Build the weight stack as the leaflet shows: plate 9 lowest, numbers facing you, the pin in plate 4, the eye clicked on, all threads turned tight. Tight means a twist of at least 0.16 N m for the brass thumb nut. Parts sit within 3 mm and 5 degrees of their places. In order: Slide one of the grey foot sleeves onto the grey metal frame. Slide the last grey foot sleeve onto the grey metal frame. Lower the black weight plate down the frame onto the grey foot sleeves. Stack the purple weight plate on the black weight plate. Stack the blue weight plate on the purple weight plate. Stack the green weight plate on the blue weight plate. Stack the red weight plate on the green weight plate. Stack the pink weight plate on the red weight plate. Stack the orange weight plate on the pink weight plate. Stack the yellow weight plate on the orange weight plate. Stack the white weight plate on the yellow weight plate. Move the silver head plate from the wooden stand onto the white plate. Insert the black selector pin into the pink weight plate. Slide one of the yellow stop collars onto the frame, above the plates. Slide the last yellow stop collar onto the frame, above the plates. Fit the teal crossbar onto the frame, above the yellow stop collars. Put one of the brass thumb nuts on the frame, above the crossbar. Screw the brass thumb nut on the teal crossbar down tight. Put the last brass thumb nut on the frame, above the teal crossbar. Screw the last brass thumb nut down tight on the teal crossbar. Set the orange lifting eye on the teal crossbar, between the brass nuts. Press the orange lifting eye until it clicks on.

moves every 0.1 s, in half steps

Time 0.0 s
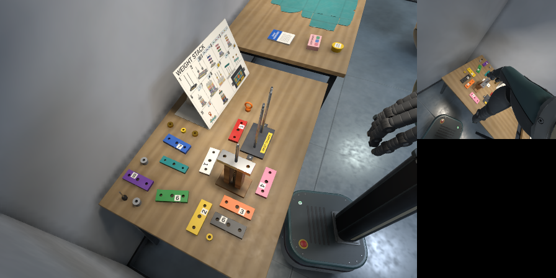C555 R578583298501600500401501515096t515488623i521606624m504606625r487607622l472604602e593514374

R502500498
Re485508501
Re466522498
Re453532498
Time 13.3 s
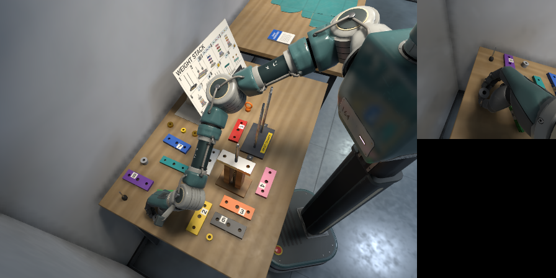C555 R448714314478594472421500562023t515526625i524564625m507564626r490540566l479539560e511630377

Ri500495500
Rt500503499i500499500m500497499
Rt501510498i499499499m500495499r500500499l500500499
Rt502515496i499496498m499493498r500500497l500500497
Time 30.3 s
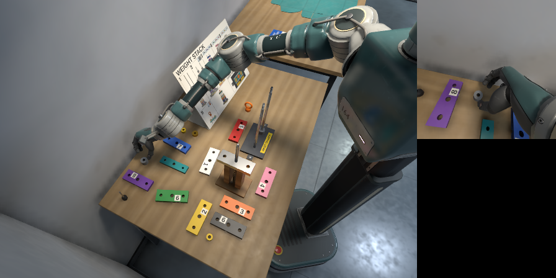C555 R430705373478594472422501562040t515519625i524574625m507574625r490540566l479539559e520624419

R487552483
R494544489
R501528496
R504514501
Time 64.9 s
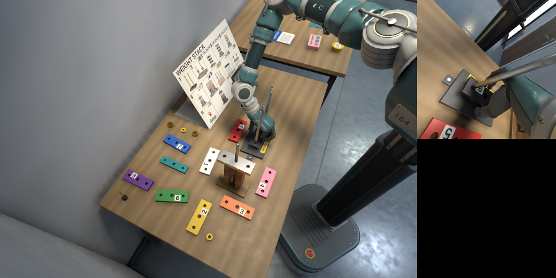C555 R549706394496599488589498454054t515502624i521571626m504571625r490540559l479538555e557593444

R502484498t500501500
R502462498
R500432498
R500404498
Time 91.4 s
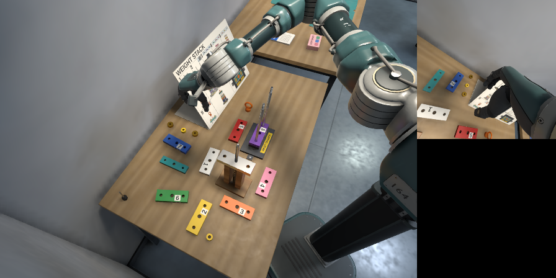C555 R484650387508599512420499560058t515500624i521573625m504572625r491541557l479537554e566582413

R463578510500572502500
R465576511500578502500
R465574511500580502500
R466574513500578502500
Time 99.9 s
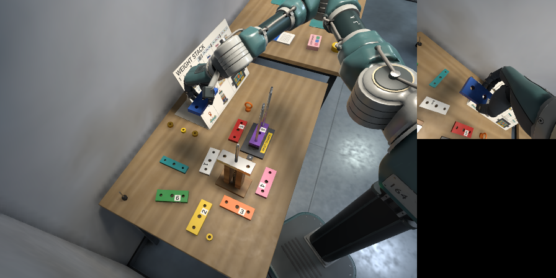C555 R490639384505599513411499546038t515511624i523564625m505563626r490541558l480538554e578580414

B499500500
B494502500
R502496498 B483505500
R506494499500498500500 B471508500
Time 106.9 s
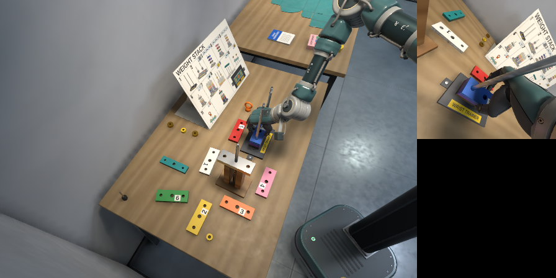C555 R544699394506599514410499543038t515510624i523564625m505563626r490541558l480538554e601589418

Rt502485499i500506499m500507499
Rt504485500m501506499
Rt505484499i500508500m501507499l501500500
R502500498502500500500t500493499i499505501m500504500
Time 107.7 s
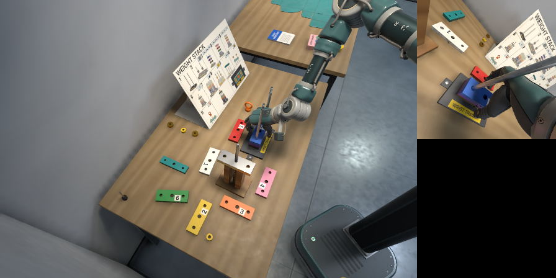C555 R544699394505599514410499543059t515498624i521572625m504573625r490541558l479538554e600589417

Rt500503500
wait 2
R502486500
R502468500
R502440498
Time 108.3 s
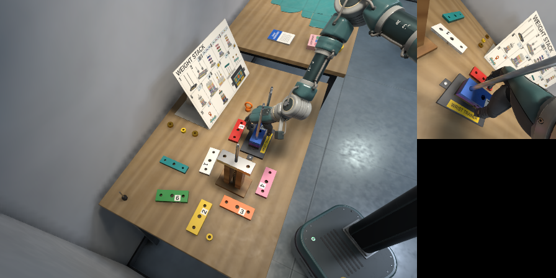C555 R544696394505599514410499543058t515500624i521572625m504573625r490541558l479538554e603588418

R502416498
R502394498
R502380498e582478520
R500374498
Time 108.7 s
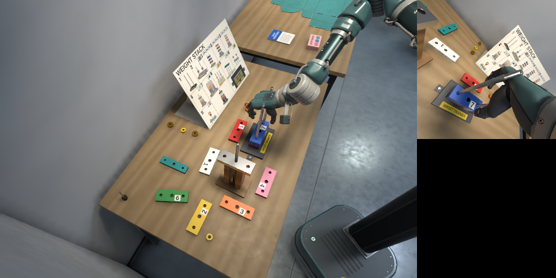C555 R544674394505599514410499543058t515500624i521572625m504573625r490541558l479538554e618583423

R500378498
R500390498
R500404498
R500424498e524500501
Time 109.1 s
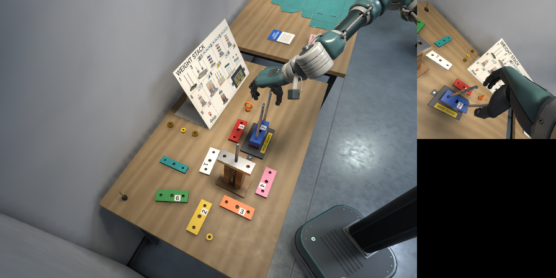C555 R544650394505599514410499543058t515500624i521572625m504573625r490541558l479538554e628580424

R502440498e516504500
R500460498
R500476498
R500488498
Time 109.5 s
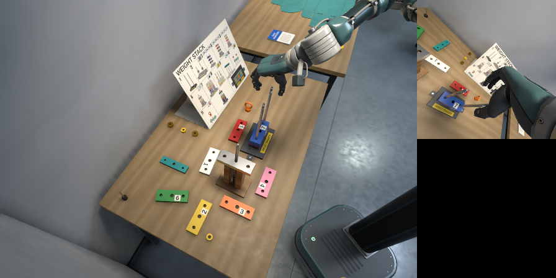C555 R544641394506599514410499543058t515500624i521572625m504573625r490541558l479538554e631580424

hold
hold
hold
B501496500
B502490500
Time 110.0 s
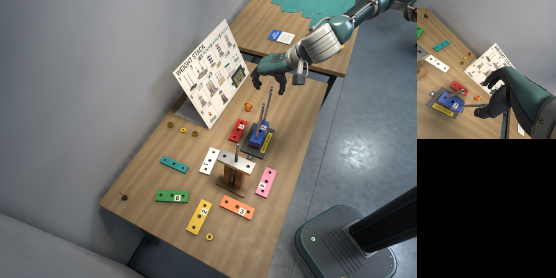C555 R543640394505599514410499543058t515500624i521572625m504573625r490541558l479538554e631580424

B503483500
B504477500
B504471500
B505466500
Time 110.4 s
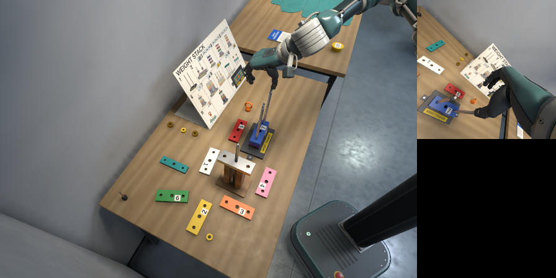C555 R538640402506599514410499543058t515500624i521572625m504573625r490541558l479538554e625580432

B506462500
B507459500
B507457500
B507456500
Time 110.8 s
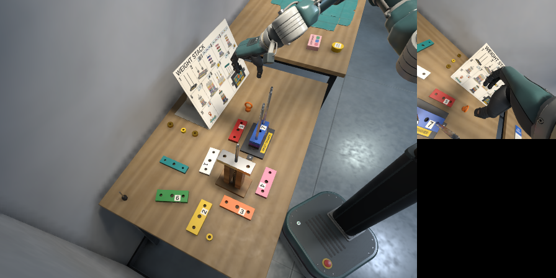C555 R527640416506599514410499543058t515500624i521572625m504573625r490541558l479538554e615580447

B507455500
B506456500
B506457500
B506460500
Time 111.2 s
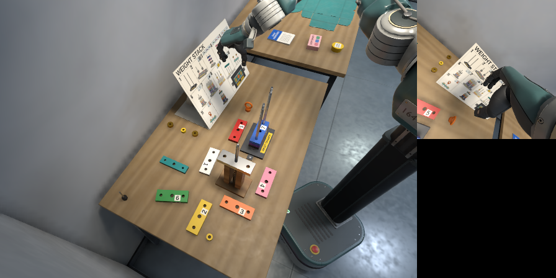C555 R516640433506599514410499543058t515500624i521572625m504573625r490541558l479538554e604580463

B506463500
B505468500
B504474500
B503480500
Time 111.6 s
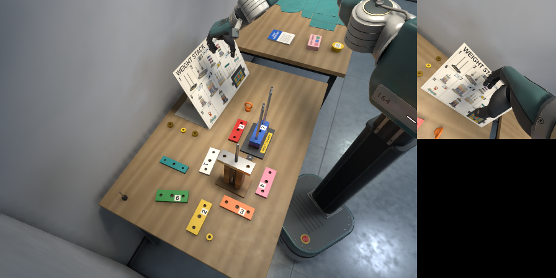C555 R508641445506599514410499543058t515500624i521572625m504573625r490541558l479538554e595580475

B503485500
B502492500
hold
hold
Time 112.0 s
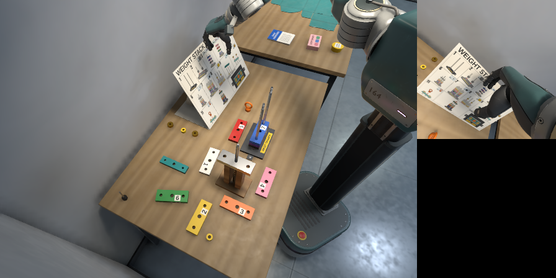C555 R505640448506599514410499543058t515500624i521572625m504573625r490541558l479538554e593580478

hold
hold
hold
hold
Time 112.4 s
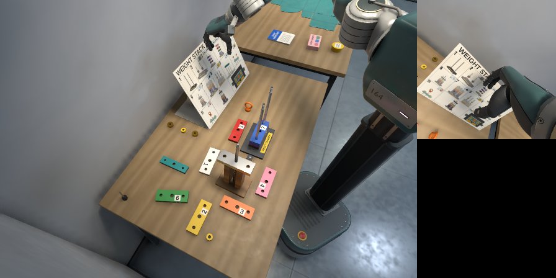C555 R505640448506599514410499543058t515500624i521572625m504573625r490541558l479538554e593580478

hold
hold
R497504485
R490512471500498500500
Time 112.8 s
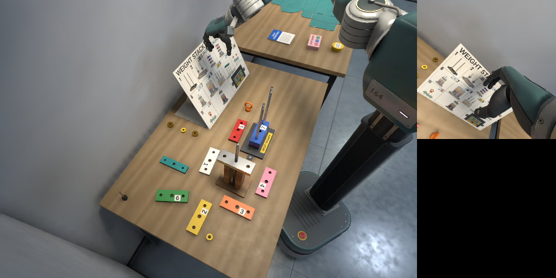C555 R505641446505599514410499543058t515500624i521572625m504573625r490541558l479538554e592580478

R479526446500492500500
R472538422500484500500
R464548402500470500500
R461552391500456500500
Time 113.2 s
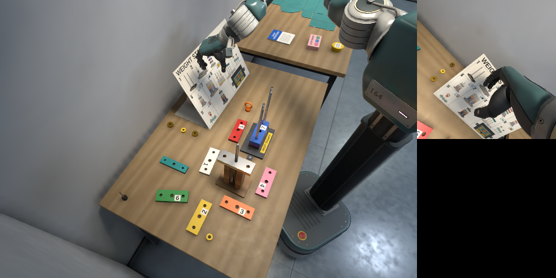C555 R498650429503599515404499527058t515500624i521572625m504573625r490541558l479538554e577583476

R459554389498444502500
R461554389498436502500
R463554389498434502500
R461554389498434502500
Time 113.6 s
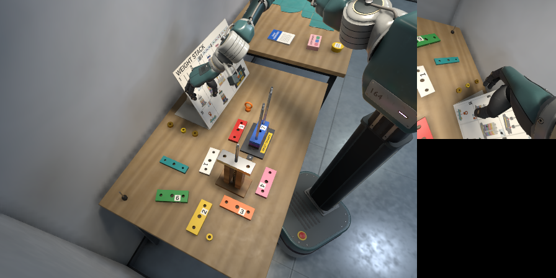C555 R489663404497599513402499480058t515500624i521572625m504573625r490541558l479538554e560587470

R461554391496434499500
R461554391496434499500
R461554391498434502500
R461554391498434502500e424530436
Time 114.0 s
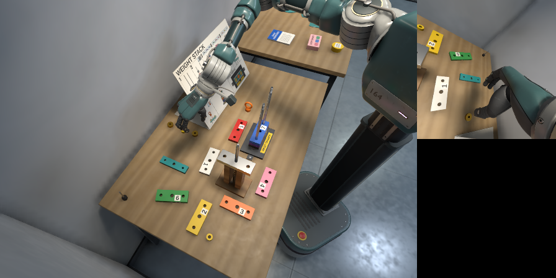C555 R480675380493599509423500436058t515500624i521572625m504573625r490541558l479538554e544595460

R460550395498436500500
R460546401498440500500
R467542411498446502500
R469538419498452502500
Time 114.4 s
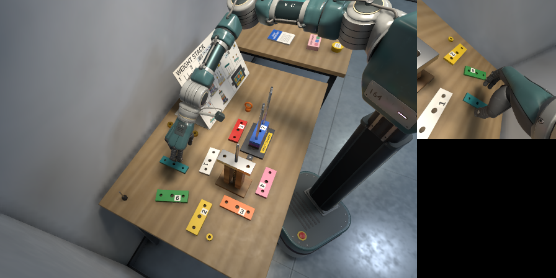C555 R472686359491600504458500409058t515500624i521572625m504573625r490541558l479538554e528601443

R468538421498454500500
R469540417498456500500
R472542416498462502500
R473540418500470502500
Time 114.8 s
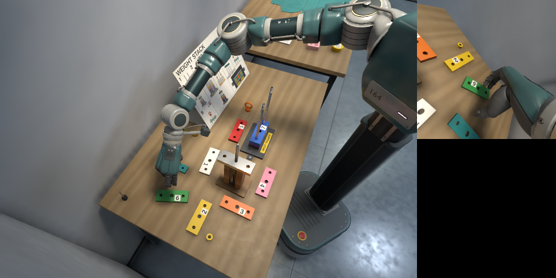C555 R465695341492600500487499401058t515500624i521572625m504573625r490541558l479538554e520611423

R478534432500482500500
R483526447500492500500
R489518467500496502500
R496510481
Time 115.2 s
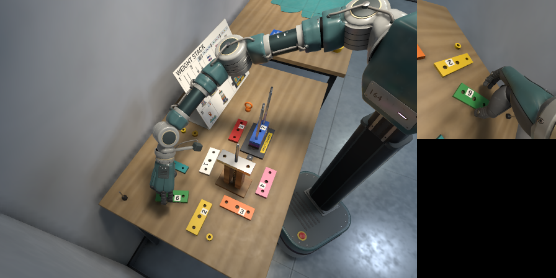C555 R461701331492600499494499400058t515500624i521572625m504573625r490541558l479538554e518619407

R500504490
hold
hold
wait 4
R504496501
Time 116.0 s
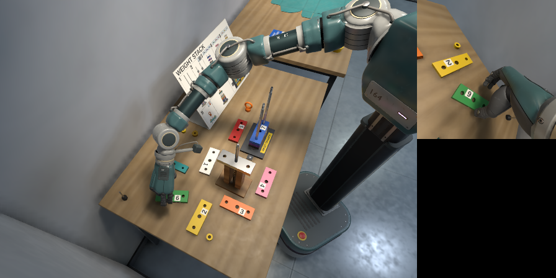C555 R461701330492600499493499400058t515500624i521572625m504573625r490541558l479538554e518620406

hold
hold
hold
R504514499e506506483
R504532501
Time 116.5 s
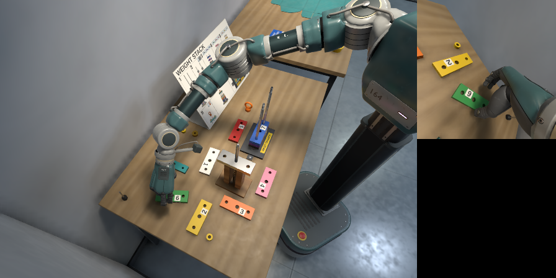C555 R461702331491600499493499400058t515500624i521572625m504573625r490541558l479538554e518620405

R506548501
R506554501
R504542501
R504526501
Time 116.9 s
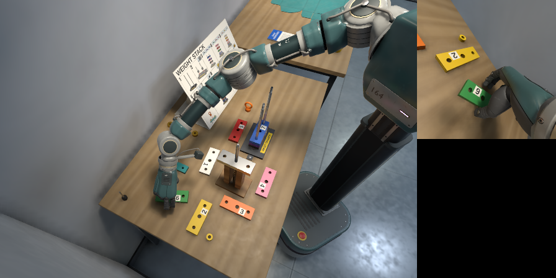C555 R461713331492600499493498400058t515500624i521572625m504573625r490541558l479538554e521626399

R504512499
hold
hold
R502496500
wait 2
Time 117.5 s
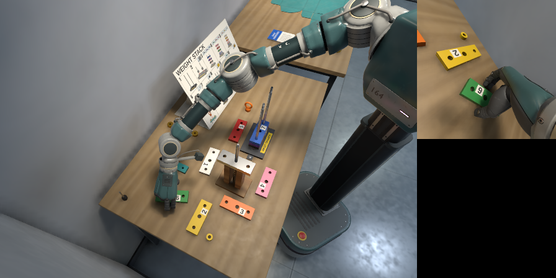C555 R461715331491600499493498400058t515500624i521572625m504573625r490541558l479538554e522627398

Rt500506500i503496500m502496500r500500508l500501505
hold
Rt500506500i502496500m502496500l500501504
Rt500507500i500495500m501495500
